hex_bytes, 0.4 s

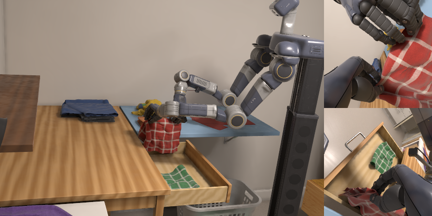R 130 573 1821, -25 96 7, 28 14 -95, 0, tips 18 35 124, 24 52 125, 8 49 126, -13 47 122, -28 49 110. L -9 573 1780, -51 79 35, 2 41 -91, 0, tips 14 -40 124, 19 -58 125, 1 -53 128, -12 -47 122, -27 -49 109. Base. Camera 1493, 2 27 96, 100 -9 0

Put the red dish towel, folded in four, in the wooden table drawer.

8157F2842800800800FFF80080080080080080080080080080080080080080080083281384980B8067F7FFF800800800800800800800800800800800800800800800800800800
